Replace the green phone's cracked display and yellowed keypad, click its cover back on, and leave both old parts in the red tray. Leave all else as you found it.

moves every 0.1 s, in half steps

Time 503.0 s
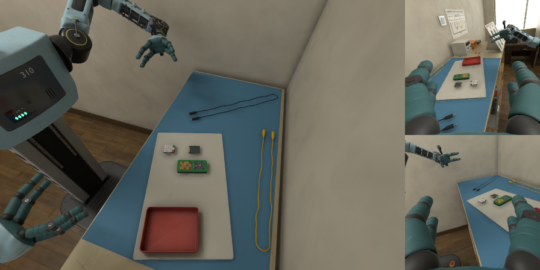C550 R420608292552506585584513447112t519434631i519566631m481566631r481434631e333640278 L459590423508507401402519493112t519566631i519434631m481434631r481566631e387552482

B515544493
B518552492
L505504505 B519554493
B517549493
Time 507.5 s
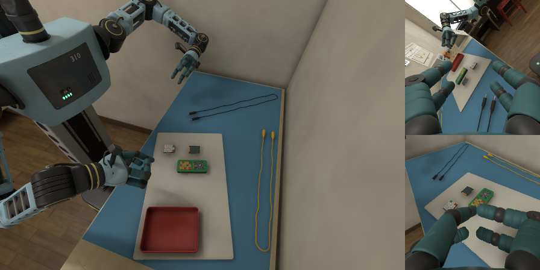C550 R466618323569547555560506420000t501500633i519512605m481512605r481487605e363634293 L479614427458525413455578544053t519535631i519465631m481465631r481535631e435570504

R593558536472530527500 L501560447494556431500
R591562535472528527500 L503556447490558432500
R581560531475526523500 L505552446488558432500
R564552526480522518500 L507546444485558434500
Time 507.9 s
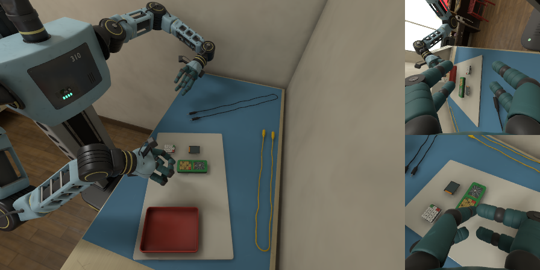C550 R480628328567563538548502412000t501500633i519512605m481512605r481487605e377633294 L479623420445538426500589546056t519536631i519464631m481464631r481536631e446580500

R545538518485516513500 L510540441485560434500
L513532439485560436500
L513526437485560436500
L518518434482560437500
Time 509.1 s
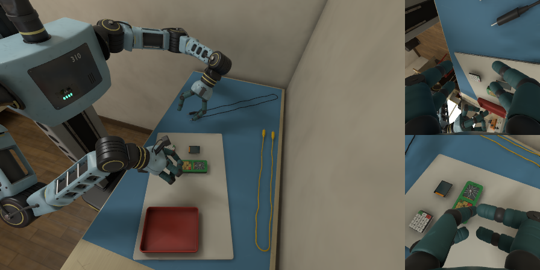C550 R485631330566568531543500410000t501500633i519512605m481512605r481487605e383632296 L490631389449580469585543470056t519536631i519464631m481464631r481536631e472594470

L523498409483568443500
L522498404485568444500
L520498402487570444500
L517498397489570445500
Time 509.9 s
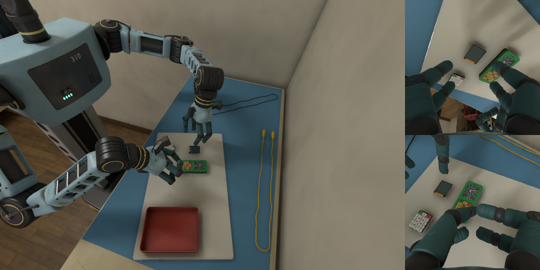C550 R484631329566568531543500410000t501500633i519512605m481512605r481487605e383632296 L497631358484597484549494413056t519536631i519464631m481464631r481536631e480591440

L499500396497570444500
L496500401499568445500
L496500411498562451500
L497500426498550459500
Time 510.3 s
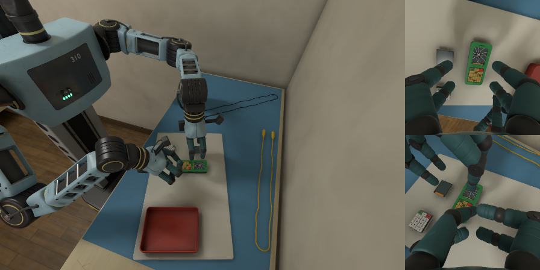C550 R484631329566568531543500410000t501500633i519512605m481512605r481487605e383632296 L497631343505599486513485402056t519536631i519464631m481464631r481536631e479587426

L497500446498536471500
hold
hold
hold
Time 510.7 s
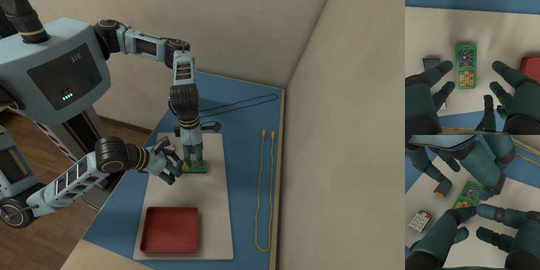C550 R484631329566568531543500410000t501500633i519512605m481512605r481487605e383632296 L497631337513598484499484401056t519536631i519464631m481464631r481536631e478586421

hold
L498500502500500498500
hold
hold
L498498502500500500500
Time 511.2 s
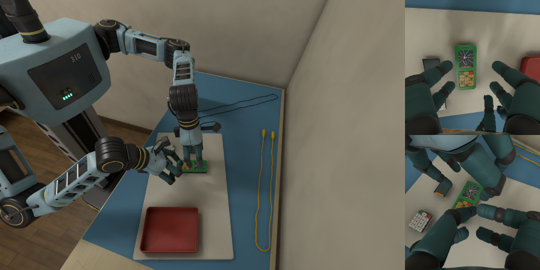C550 R484631329566568531543500410000t501500633i519512605m481512605r481487605e383632296 L497631337514598484499484401056t519536631i519464631m481464631r481536631e478586421

hold
hold
R497498504
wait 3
R500512510 L500512502505500505500
R500524520 L500526502511500508500
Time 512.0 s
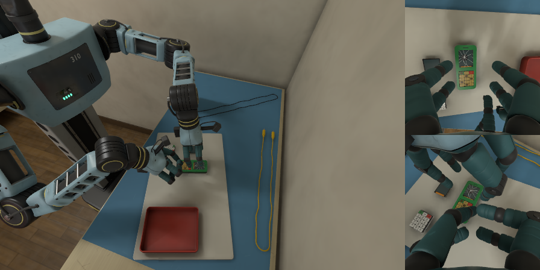C550 R484632330566568531543500410000t501500633i519512605m481512605r481487605e383632296 L497631337513598485499484401056t519536631i519464631m481464631r481536631e477586421

R500542531 L499548504518500514500
R501552537e488520526 L499560504523500519500
R498552538e488522526 L499560504521500519500
R499544533500502500500 L497550504517500516500
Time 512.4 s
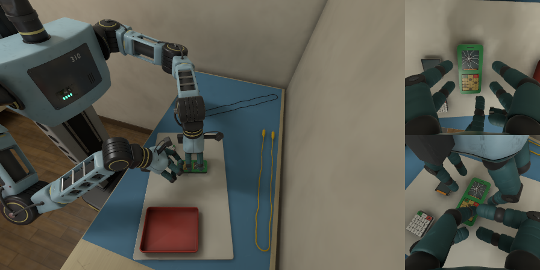C550 R485638334566568531543500410000t501500633i519512605m481512605r481487605e382635299 L497639338504600495500495400056t519536631i519464631m481464631r481536631e475588415

R497530524 L497532504512500509500
hold
R498506508 L498506502
hold
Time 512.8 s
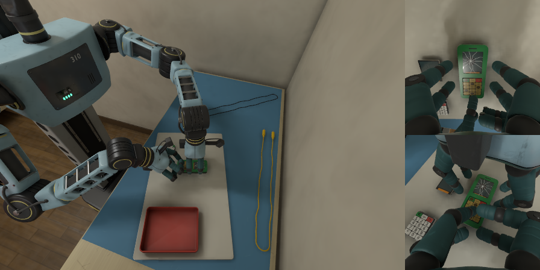C550 R484642337566568531542500409000t501500633i519512605m481512605r481487605e381636301 L497643338500600500500500400056t519536631i519464631m481464631r481536631e473589411

hold
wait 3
L497498504
hold
hold
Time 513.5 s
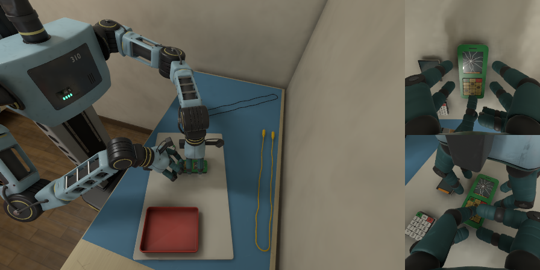C550 R485642337566568531542500409000t501500633i519512605m481512605r481487605e381636301 L497644338500600500500500400056t519536631i519464631m481464631r481536631e473589411

L497498504
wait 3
R498510500 L500508502
R498522500 L500518500
R498532500 L500528500500502502500
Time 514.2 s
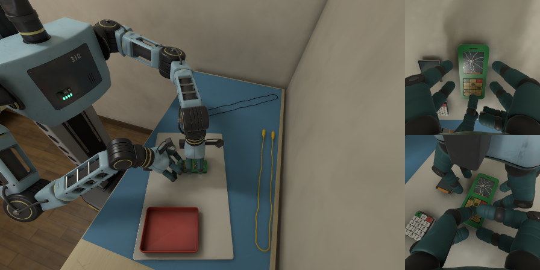C550 R485644337566568531542500409000t501500633i519512605m481512605r481487605e380636301 L497644338500600500500500400056t519536631i519464631m481464631r481536631e473590411

R498534500500498500500 L498530500
R498526500 L498522500
Rt500498500
Rt499498500
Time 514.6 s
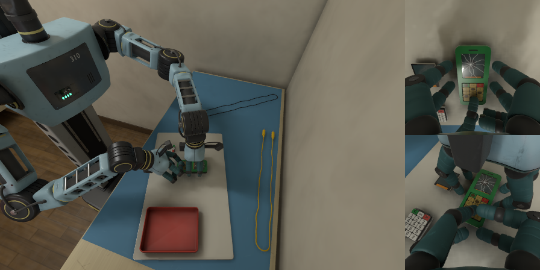C550 R484646337567567532543500410000t503503633i519512605m481512605r481487605e379637301 L497648338500600500499500400056t519536631i519464631m481464631r481536631e473591411

R502518498 L502504500t500494500i500506500m500506500r500494500
Rt498497500 Lt500497499i500505499m500505499r500495499
Rt497496500 Lt500485497i500523495m500523495r500477495
Lt500495500i500505500m500505500r500495500
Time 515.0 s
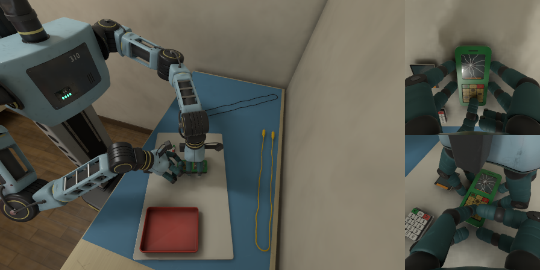C550 R484646337567567532543500410000t504502632i519512605m481512605r481487605e379637301 L497649338500600500499500400045t519531631i519470631m481470631r481531631e472591410

Lt500498500i500503500m500503500r500496500
Rt496497500 Lt500485496i500523493m500523493r500476493
Lt500472490i500542481m500542481r500457481
Lt500466485i500549472m500549472r500450472
Rt495497500
Rt495496500 L502494500
L502488500
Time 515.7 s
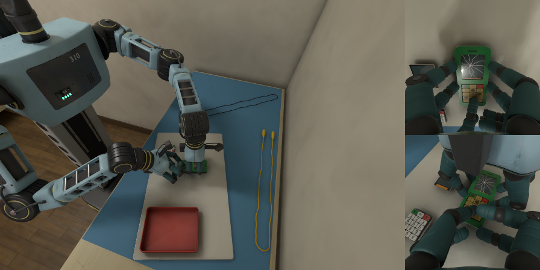C550 R484646337567567532543500410000t502502632i519512605m481512605r481487605e379637301 L497649338499600500499500400041t519529630i519471631m481472631r481529631e472591410

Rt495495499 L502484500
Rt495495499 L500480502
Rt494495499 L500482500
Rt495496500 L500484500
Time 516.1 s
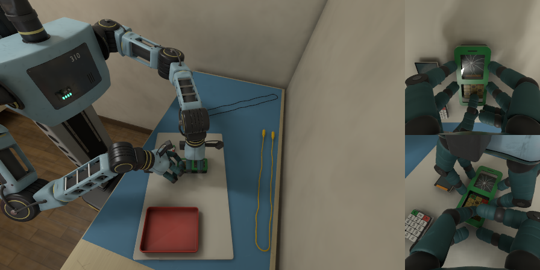C550 R484646337567567532543500410000t501502632i519512605m481512605r481487605e379637301 L497646338500600500499500400041t519529630i519471631m481472631r481529631e473590411

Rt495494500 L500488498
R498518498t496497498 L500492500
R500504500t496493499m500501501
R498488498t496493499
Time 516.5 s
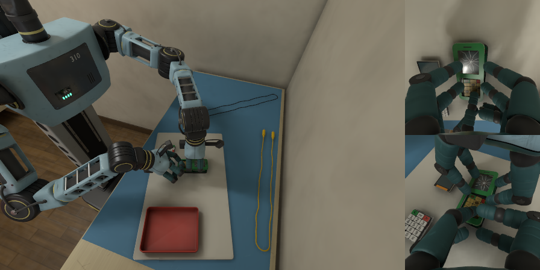C550 R485646337567567532543500410000t501502632i519512605m481512605r481487605e379637301 L497645338500600500499500400000t519510624i519497622m481495623r481506623e473590411

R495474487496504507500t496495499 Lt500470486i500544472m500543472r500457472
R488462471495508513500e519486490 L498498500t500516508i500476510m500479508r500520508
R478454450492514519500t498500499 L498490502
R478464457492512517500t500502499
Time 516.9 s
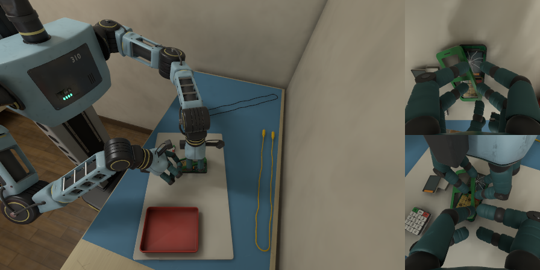C550 R483641332563572527539501408000t501497633i519512605m481513605r481487605e381635299 L497644338499600500499500400021t519521630i519483629m481482629r481518630e473589411

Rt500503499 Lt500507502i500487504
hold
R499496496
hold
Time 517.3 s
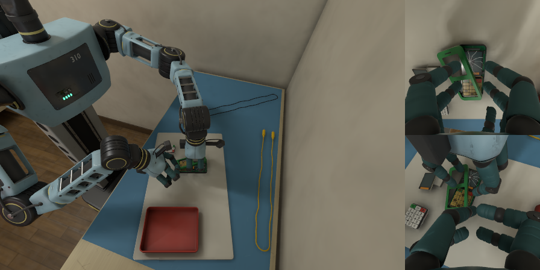C550 R482639329562575524537500407000t501500632i519512605m481513605r481487605e382633298 L497644338499600500499500400033t519525631i519475631m481475631r481525631e473589411

hold
R503506517501496494500 L498498502t500509500i500491500m500492500r500508500
R510514533504494489500 L497498504t500512500i500488500m500488500r500512500
R513520546505490485500
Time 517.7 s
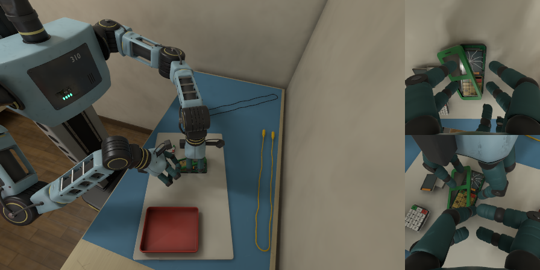C550 R483640332563573526538500408000t501500632i519512605m481513605r481487605e382634298 L497644338499600500499500400050t519533631i519468631m481468631r481532631e473589411

R515520546505490485500 L497498504
R509514535504492489500 L498498502500498498500
Lr500501500
hold
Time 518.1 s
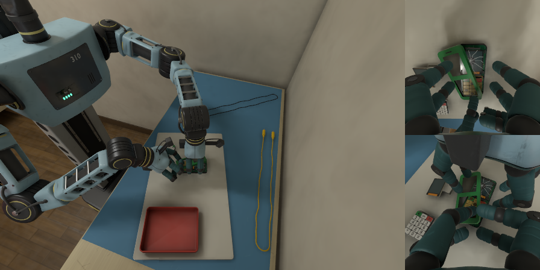C550 R484642337566569530542500409000t501500632i519512605m481513605r481487605e381636300 L497643338500600500500500400056t519536631i519464631m481464631r481536631e473589411

L500500502500500500500
hold
R500500502
R498498500
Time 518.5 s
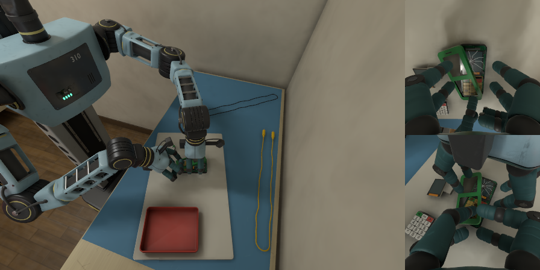C550 R484642337566568531542500409000t501500632i519512605m481513605r481487605e381636300 L497644338500600500500500400056t519536631i519464631m481464631r481536631e473589411

R493492486497504505500 L498498502
R486484469496508511500 Lt500499500i500501500m500501500r500499500
R480474449492514519500e516482481 L495494505496496499500t500495499i500508499m500508499r500492499
R475468434491516525500e521476476 L491492506494492499500t500499500i500501500m500501500r500499500
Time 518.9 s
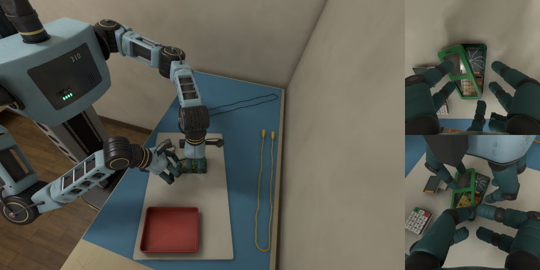C550 R483640332563573526538500408000t501500632i519512605m481513605r481487605e381634299 L497643338500600500501500400051t519534631i519467631m481467630r481533631e473589411

R475466434491516525500e523474476 L485492513488482500500t500494499i500510499m500510499r500490499
R477470442491514523500 L478496516482474498500t500501501i500498501m500498501r500502501
R483480462 L476498519478468497500r500502500
R490488480496506509500 L471500523474464499500
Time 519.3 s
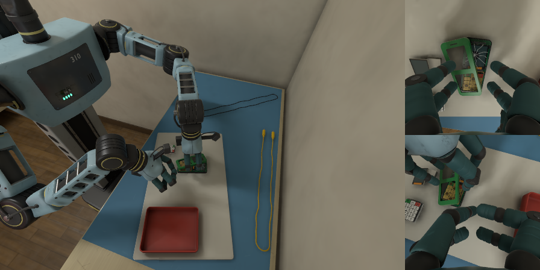C550 R479636323557580519532500405000t501500632i519512605m481513605r481487605e384631295 L494643340502600491514491401050t519534631i519467631m481467631r481533631e476591419

L469500522474464499500t500501500i500497500
L471500523476464499500
L476500519480470500500r500501500
L481500514485478501500
